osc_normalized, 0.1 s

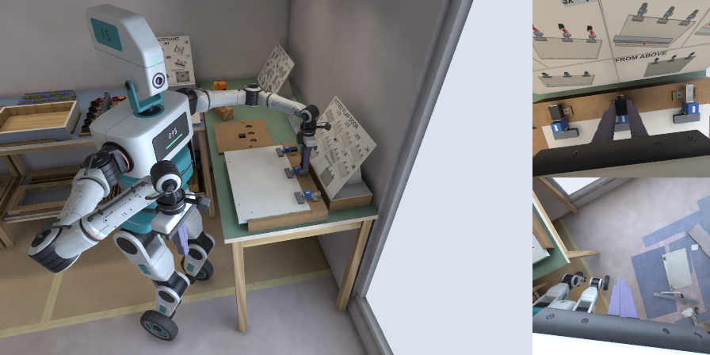R 379 -340 279, 0 0 -100, 0 -100 0, 0. L 528 404 88, 0 0 -100, 55 -84 0, 24. Base. Camera 797 -808 1028, -27 72 -64, 93 36 1

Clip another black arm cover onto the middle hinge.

[0.000, 0.000, 0.000, 0.000, 0.000, 0.000, 1.00, -0.001, -0.004, -0.030, 0.000, 0.000, 0.000, 1.00, 0.000, 0.000, 0.000]
